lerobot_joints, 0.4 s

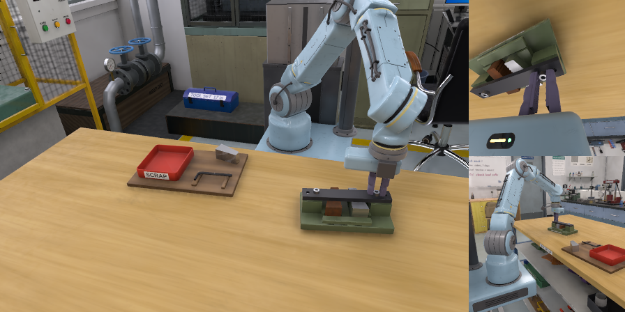R joints -53 33 -31 91 -1 72 -5, 510 288 78, 0 1 -100, -2 100 1, 12. Torso joints 363. Camera 1150 225 549, -78 -32 -53, -34 94 -7
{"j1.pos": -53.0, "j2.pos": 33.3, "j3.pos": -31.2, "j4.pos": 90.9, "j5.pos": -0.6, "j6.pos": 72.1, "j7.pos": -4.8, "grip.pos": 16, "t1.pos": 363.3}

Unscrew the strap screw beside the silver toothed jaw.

{"j1.pos": -44.5, "j2.pos": 30.5, "j3.pos": -17.8, "j4.pos": 92.0, "j5.pos": -8.8, "j6.pos": 69.1, "j7.pos": -49.9, "grip.pos": 0, "t1.pos": 364.2}
